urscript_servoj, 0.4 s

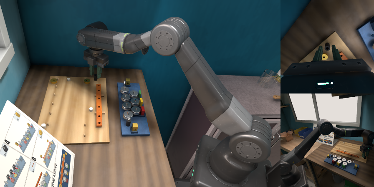R joints 8 65 38 0 77 -93, 752 -168 898, 0 0 -100, -100 9 0, 29. Torso joints 443. Base. Camera 335 555 1509, 18 -75 -64, -92 -36 17
servoj([0.1470, 1.1302, 0.6673, 0.0006, 1.3422, -1.6272])
rq_move(187)
set_torso([0.443])
set_base([0.000, 0.000, 0.0000])

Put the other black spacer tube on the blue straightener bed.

servoj([0.1469, 1.1415, 0.6730, 0.0010, 1.3259, -1.6272])
rq_move(254)
